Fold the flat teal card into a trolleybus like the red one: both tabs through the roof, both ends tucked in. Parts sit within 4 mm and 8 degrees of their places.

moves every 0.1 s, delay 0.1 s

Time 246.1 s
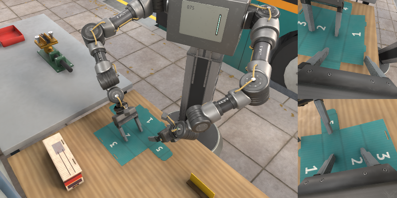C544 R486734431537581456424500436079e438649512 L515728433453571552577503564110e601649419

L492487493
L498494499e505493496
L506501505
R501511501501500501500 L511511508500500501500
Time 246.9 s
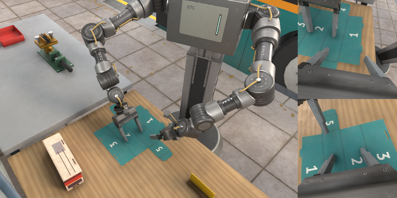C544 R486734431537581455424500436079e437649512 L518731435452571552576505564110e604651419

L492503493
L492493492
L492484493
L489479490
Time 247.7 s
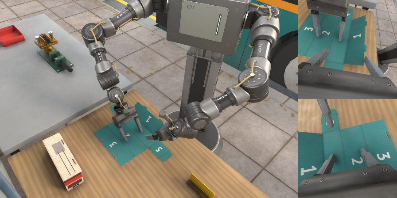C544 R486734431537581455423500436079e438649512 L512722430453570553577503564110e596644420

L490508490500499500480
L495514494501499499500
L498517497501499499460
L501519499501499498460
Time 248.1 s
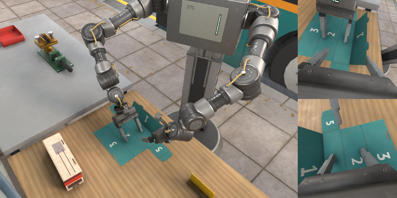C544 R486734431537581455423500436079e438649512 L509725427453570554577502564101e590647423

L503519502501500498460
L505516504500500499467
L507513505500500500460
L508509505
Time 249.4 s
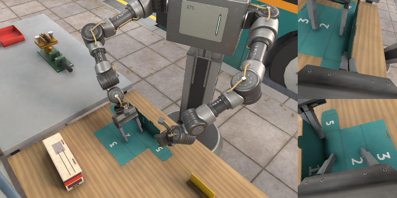C544 R486734431538581455424500436079e437649512 L513733430454571553576502564001e595651422

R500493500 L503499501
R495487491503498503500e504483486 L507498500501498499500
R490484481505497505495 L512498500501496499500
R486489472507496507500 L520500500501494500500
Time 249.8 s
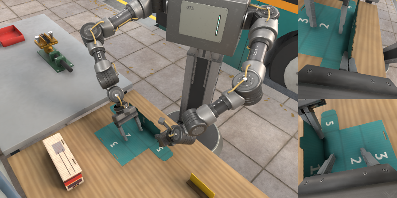C544 R485731429536583458425500434079e439643507 L514733431453571553575501566001e599651421

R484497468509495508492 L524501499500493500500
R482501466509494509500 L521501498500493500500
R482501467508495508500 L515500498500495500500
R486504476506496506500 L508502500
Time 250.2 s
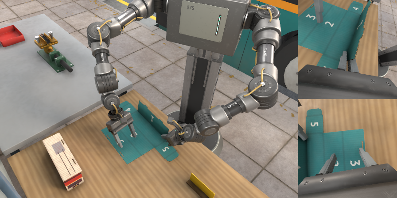C544 R478730416529591471430500429071e455639490 L523733430448571548569501573009e613653417

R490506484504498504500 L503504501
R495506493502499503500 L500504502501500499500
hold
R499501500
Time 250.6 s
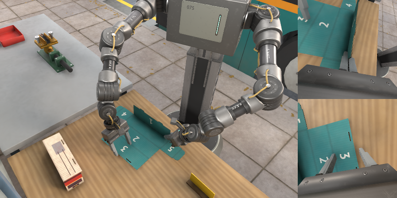C544 R475732410525594477432500427071e464639483 L524734430448571548568500574001e613653417

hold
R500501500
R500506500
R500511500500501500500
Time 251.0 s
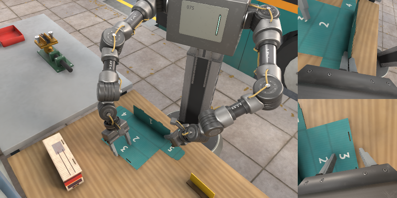C544 R475732410525594477432500427071e464640483 L524734430448571548568500574001e613653417

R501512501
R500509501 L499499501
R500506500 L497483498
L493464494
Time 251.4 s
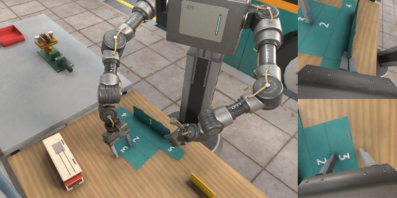C544 R475735410525594477432500427071e465642483 L524731430449571548568500573001e613652417

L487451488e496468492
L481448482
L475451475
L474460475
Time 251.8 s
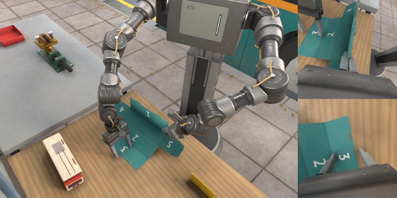C544 R475735410525594477432500427071e466642483 L519712424449571548568499573001e609639414

L490490491
R500504500 L509523512
R500501500 L519545522
R501498500 L516552519
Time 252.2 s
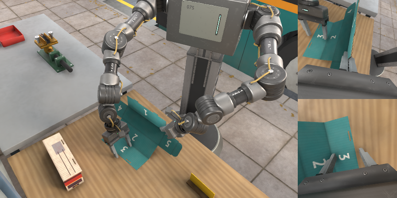C544 R476735410525594477432500427071e466642483 L520716425449571548568500573001e611642415

R499497500 L512549514
R500496502 L509540511
R503497504 L506527507
R506498506 L504516503
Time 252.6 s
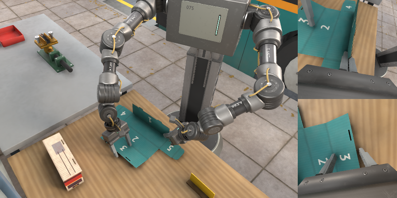C544 R476734411525594477431500427071e463641484 L524733430448571548568500573001e613653417

R507497507502500502500 L501507500
R508493509504500504500 L500503500
R510487509506500506500
R512482511507500506497
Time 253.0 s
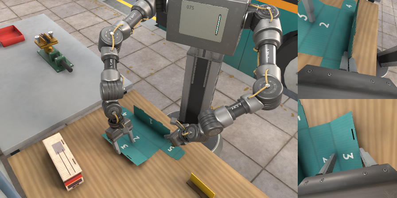C544 R478730414519596480431499428072e462637484 L524734430448571548568500573001e613654417

R515482513507499506500e505478494
R516486515505499506500
R519502518499499508500
R520517520493500510500
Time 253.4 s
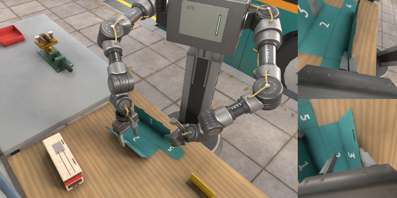C544 R484725420509598484432494427069e461630484 L524734430449571548569500573001e613654417

R518523520492500508500
R515521516
R508517508504500495500
R502512501510500490500
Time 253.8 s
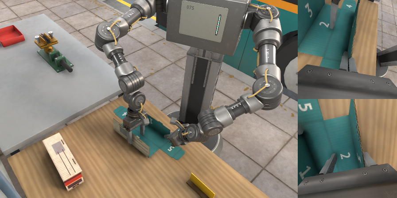C544 R490733426504598479432488428069e459636486 L524734430449571548569500573001e613654417

R499506499509500491500
R501500499505500495500
R503489502
R505478505
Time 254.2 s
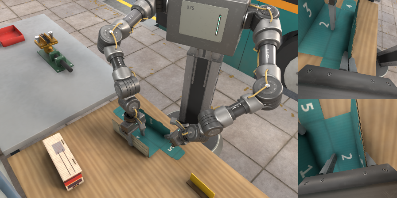C544 R490733426513598488431500427069e461636485 L524734430448571548568500573001e613654417

R508469508e490476505
R512467512500499500500e491474503
R518470517
R523476522
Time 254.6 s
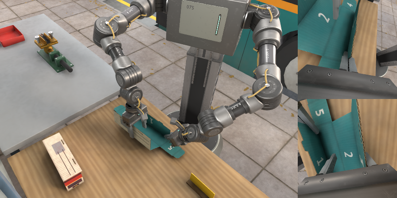C544 R494721430512599487431499428070e457627487 L525734430449571549569500572001e613653417

R526485525
R527493527
R528497529498500496500
R527498528495500494500
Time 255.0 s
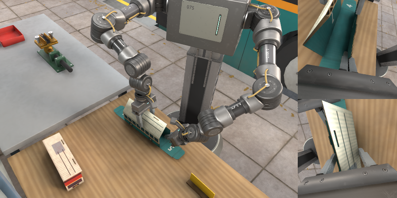C544 R505716441513598486431499427069e454625489 L524734430449571549569500573001e613653417

R524496526494499492500
R521494522494499492500e486505514
R516497516496500494500
R510503510497500496500
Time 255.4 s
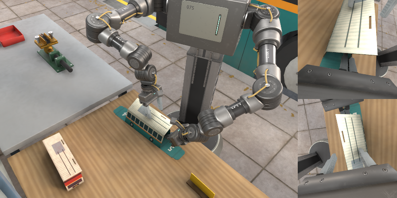C544 R513714451522595478432499427069e448628495 L524734430449571548568500573001e613654417

R503507502498500497500
R496508496
R492508492
R490508491
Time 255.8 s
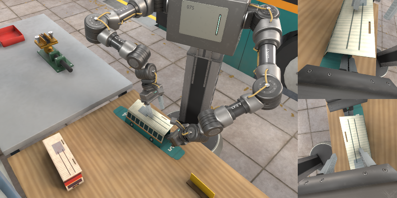C544 R513715450525594475432499427069e446630497 L524734430448571548568500573001e613654417

R490507490
R490506491
R490506491
R490505491
